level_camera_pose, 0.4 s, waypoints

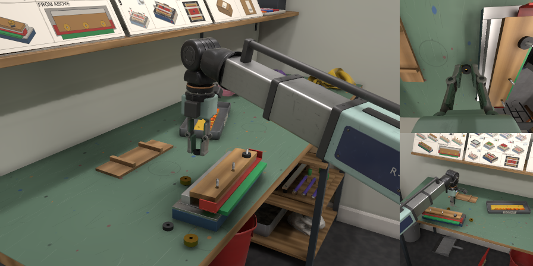R 7 383 892, 0 100 0, 90 0 -44, 21. Base. Camera 469, 1 36 93, 100 -3 0
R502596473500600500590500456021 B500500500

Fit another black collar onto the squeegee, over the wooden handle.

R518588457500600500590500456016
